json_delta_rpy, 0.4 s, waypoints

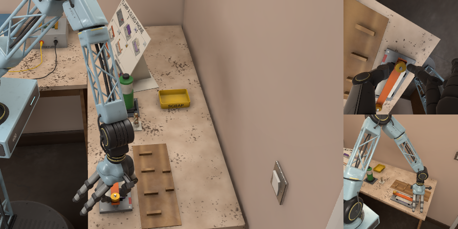R 536 -174 922, -6 -1 -100, -82 -57 5, 33, tips 0 -30 175, 30 124 157, 0 26 178, -30 125 157. Camera 750 -1173 2114, -3 77 -64, 100 7 4

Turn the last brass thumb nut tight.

{"arm": {"position": {"x": 0.3, "y": 0.6, "z": -0.2}, "rotation": {"roll": -0.3, "pitch": 0.1, "yaw": -3.6}, "grip": 0.07, "thumb": {"thumb_x": 0.0, "thumb_y": 9.6, "thumb_z": -2.5}, "index": {"index_x": 0.0, "index_y": -2.5, "index_z": 3.0}, "middle": {"middle_x": 0.0, "middle_y": -16.2, "middle_z": -5.1}, "ring": {"ring_x": 0.0, "ring_y": -4.5, "ring_z": 4.0}}}
